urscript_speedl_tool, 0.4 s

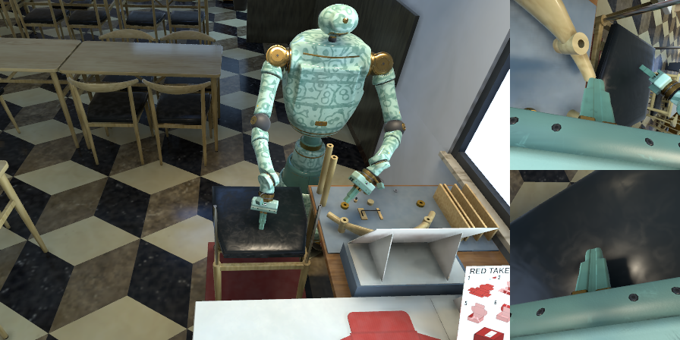R 86 1184 1024, -10 87 -49, -98 -1 19, 0. L 456 1088 1109, -60 69 -41, -76 -65 2, 0. Base. Camera 1976, 3 65 76, 100 -5 0

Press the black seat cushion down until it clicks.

speedl(in_tool([0.004, -0.001, -0.006, 0.00, 0.00, 0.00]), a=5) # right
rq_move(255) # right
speedl(in_tool([0.000, 0.000, 0.000, 0.00, 0.00, 0.00]), a=5) # left
rq_move(255) # left
set_base([0.000, 0.000, 0.000])
